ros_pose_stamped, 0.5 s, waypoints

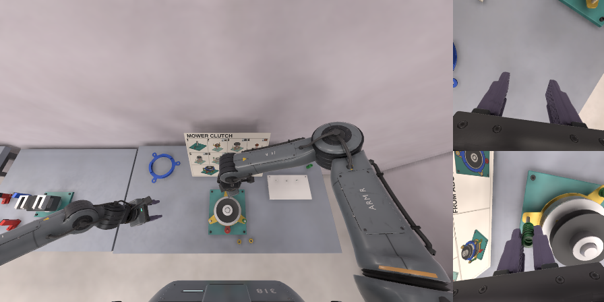R 338 -15 150, 0 0 -100, -94 -35 0, 18. L 242 320 158, 12 -32 -94, -94 -34 0, 55. Base. Head 0 67. Camera 218 0 901, 39 0 -92, 0 -100 0
right_pose: {position: {x: 0.3384, y: -0.0151, z: 0.1497}, orientation: {x: 0.823, y: -0.568, z: 0.002, w: 0.001}}
right_gripper: {position: 0.0176}
left_pose: {position: {x: 0.2417, y: 0.3202, z: 0.1580}, orientation: {x: 0.804, y: -0.568, z: 0.144, w: 0.100}}
left_gripper: {position: 0.0555}
base: {forward: 0.0000, left: 0.0000, turn_left: 0.000}
head: {pan: -0.001, tilt: 1.169}

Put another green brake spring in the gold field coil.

right_pose: {position: {x: 0.3380, y: -0.0045, z: 0.1398}, orientation: {x: 0.828, y: -0.561, z: 0.002, w: 0.000}}
right_gripper: {position: 0.0000}
left_pose: {position: {x: 0.2416, y: 0.3199, z: 0.1579}, orientation: {x: 0.804, y: -0.567, z: 0.144, w: 0.101}}
base: {forward: -0.0001, left: 0.0000, turn_left: 0.000}
